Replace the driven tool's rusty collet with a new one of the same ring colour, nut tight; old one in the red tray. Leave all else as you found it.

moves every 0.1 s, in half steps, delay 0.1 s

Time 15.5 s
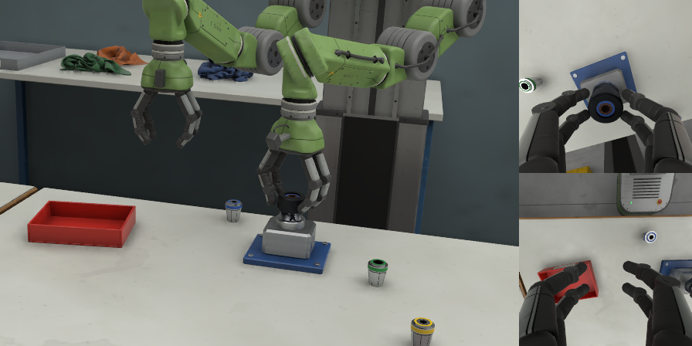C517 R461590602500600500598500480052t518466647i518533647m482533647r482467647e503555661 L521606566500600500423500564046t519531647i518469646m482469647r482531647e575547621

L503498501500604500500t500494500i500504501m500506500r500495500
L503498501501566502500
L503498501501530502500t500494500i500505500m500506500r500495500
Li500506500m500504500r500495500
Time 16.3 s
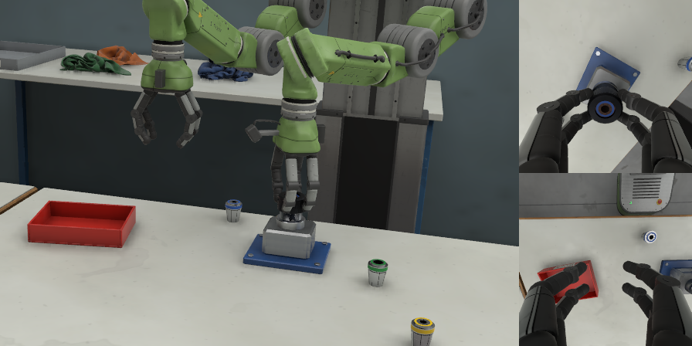C517 R461590602500600500598500480052t518466647i518533647m482533647r482467647e503555661 L521606566500600501465500594034t519524646i518475646m482476646r482523646e575546621

L503496501497374499500i500516495
L503494501497374499500t499487496m500516495
L503494501500374500500i500517495m500517495
R503498501 L503494501500372500500
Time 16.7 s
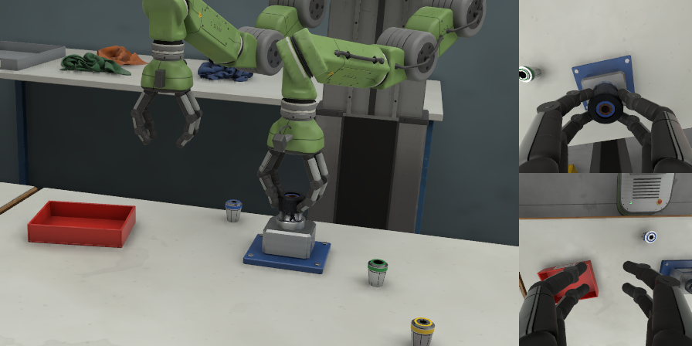C517 R461590602500600500598500480052t518466647i518533647m482533647r482467647e503555661 L521606566500600500405500532033t519524646i518475646m482477646r482523646e575547622

L505494502500372500500
L505494502499374498500
L505494502499374498500
L504494500500374500500t500487496i500515495m500515494
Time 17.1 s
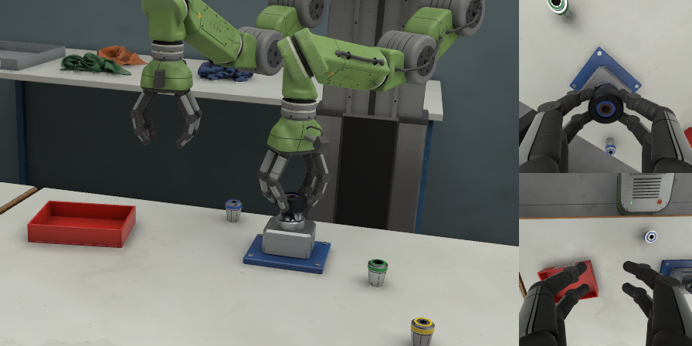C517 R461590602500600500598500480052t518466647i518533647m482533647r482467647e503555661 L520606566500600500416500446032t519524646i518476646m482477646r482524646e575549621

L505494502500374500500
L505494502500374500500t500488497i500514496m500515495r500486496
L505494502499372498500t499488496
L505494502500372500500m500514495
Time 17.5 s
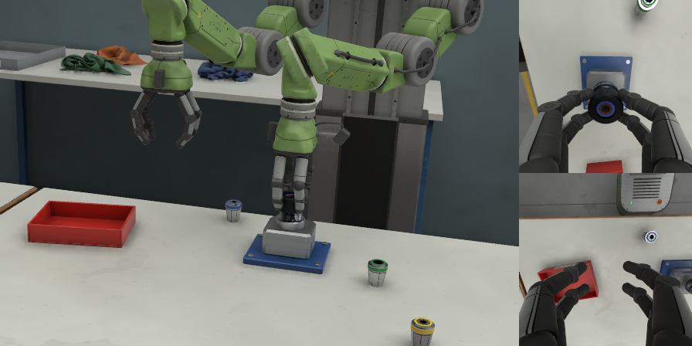C517 R461590602500600500598500480052t518466647i518533647m482533647r482467647e503555661 L520606566500600500490500401032t519524646i518476646m482477646r482524646e575550621

L505494502500374500500t499489496r500487496
L506494504500374500500t500489497i500513496
L506494504500374500500
L504492505500374500500r500489497
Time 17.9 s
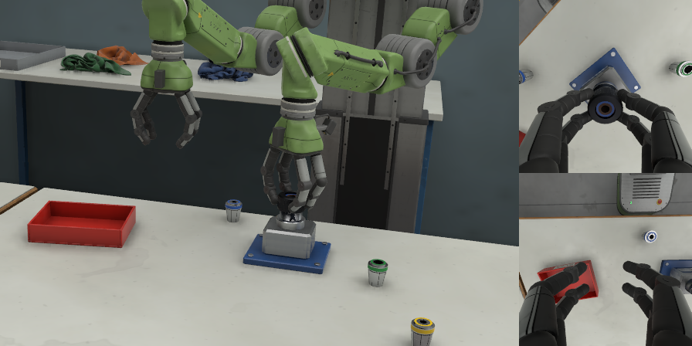C517 R461590602500600500598500480052t518466647i518533647m482533647r482467647e503555661 L520606566500600500571500430033t518524646i518475646m482476646r482523646e575551621

L504492505500372500500t500490497m500514496
L504492505500372500500i500513496r500490497
L504492505500374500500t499491497i500512496m500513496
L503492503500374500500m500513496r500491497
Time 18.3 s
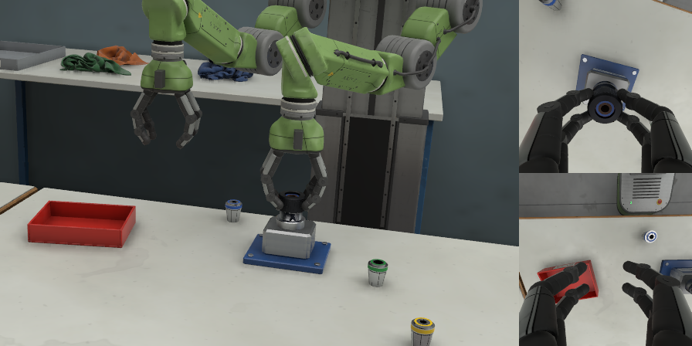C517 R461590602500600500598500480052t518466647i518533647m482533647r482467647e503555661 L521606566501600500599499513033t519524646i518475646m482476646r482523646e575551621

L503492503500374500500t499492497m500512496
L503492503498374501500
L503492503498400501500
L503492503498448501500t500491497i500513496m500514496
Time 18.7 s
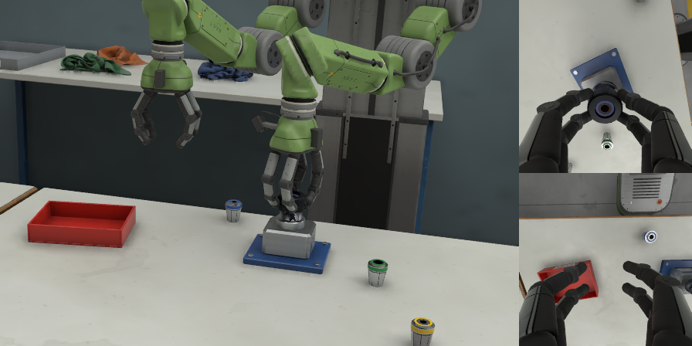C517 R461590602500600500598500480052t518466647i518533647m482533647r482467647e503555661 L521606566501600500552499585033t519524646i518475646m482476646r482523646e575551621

L503492503501484502500t500490497i500514496m500515495r500489497
hold
hold
L503494501t500495498i500507498m500508498r500494498
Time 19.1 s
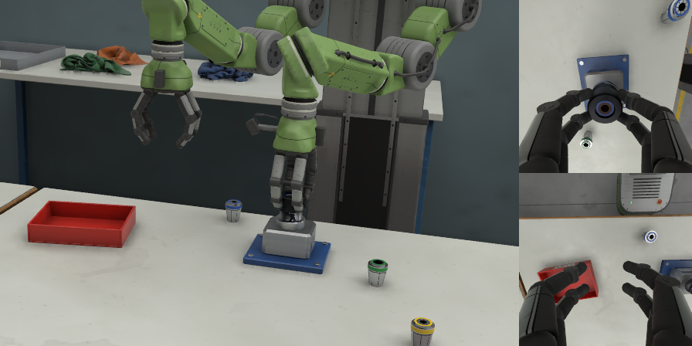C517 R461590602500600500598500480052t518466647i518533647m482533647r482467647e503555661 L521606566500600501531499595033t519524646i518475646m482476646r482523646e575552621

Lt499500500i500501500m500500501r500500499
L503496501t500501500i500499500m500499500r500501500
L500498500500508500500t500501500i500498500m500498500r500501500
L503500501500550500500t500502500i500498500m500498499r500502500
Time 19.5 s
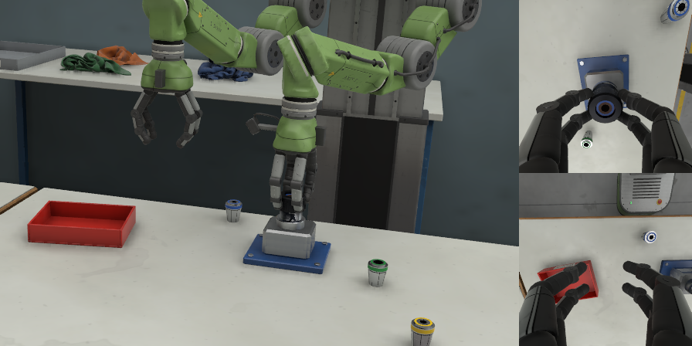C517 R461590602500600500598500480052t518466647i518533647m482533647r482467647e503555661 L521605566500600500531500595036t519526647i518473647m482474647r482525646e575551621

L503500501500596500500t500502500i500497500m500497500r500502500
L503500501500620500500t500505500i500497500m500495500r500505500
L503498501500624500500m500496500r500504500
L503500503500624500500
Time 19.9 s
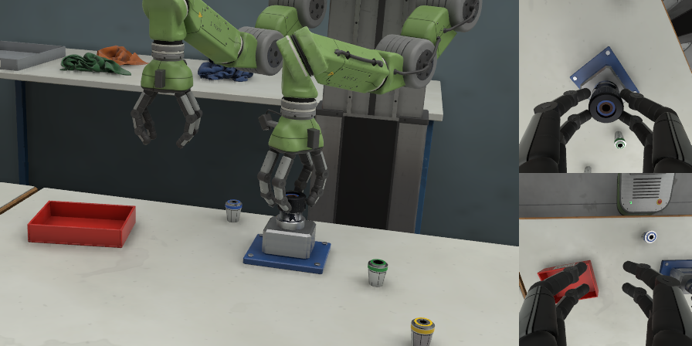C517 R461590602500600500598500480052t518466647i518533647m482533647r482467647e503555661 L521606566500600500583500556043t519530647i518470647m482471647r482529646e575551621

L503498503500624500500t499500500i500499500
L503498503500626500500
L503498503500626500500
L503500501500624500500
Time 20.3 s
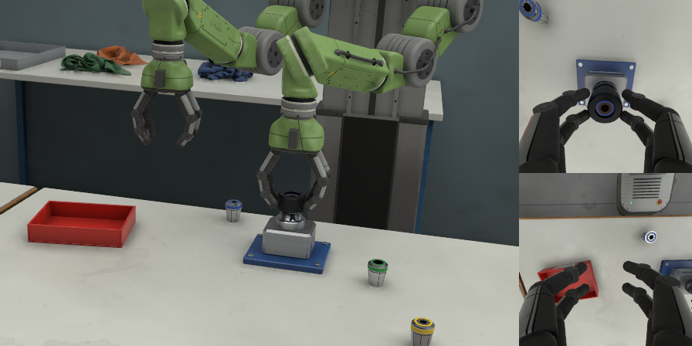C517 R461590602500600500598500480052t518466647i518533647m482533647r482467647e503555661 L521606566501600500596500471045t518531647i518469647m482469647r482530646e575550621

L503498501500624500500
L503498501500624500500
L503498503500626500500
L503498503500626500500
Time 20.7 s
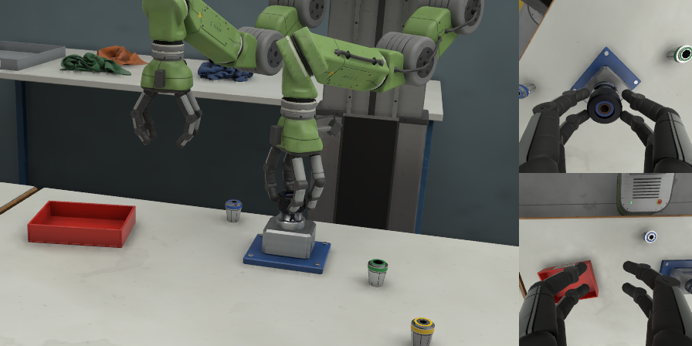C517 R461590602500600500598500480052t518466647i518533647m482533647r482467647e503555661 L521606566500600500538500408045t518531647i518469647m482469647r482530646e575549621

L501498502500624500500
L503498501500624500500
L503498501500624500500
L503498503500626500500
